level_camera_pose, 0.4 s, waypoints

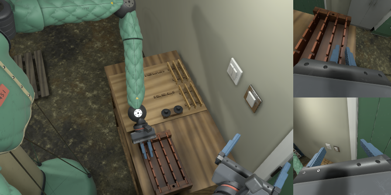R 262 594 264, 63 12 76, 77 -7 -63, 110. L 10 1217 531, 25 59 -77, -95 0 -31, 20. Camera 1285, 0 81 58, 100 0 0
R566648316563512576577493437110 L503804383525559423405500469020

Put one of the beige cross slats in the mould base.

R566649316563512576577493437110 L510795396525559423405500469024
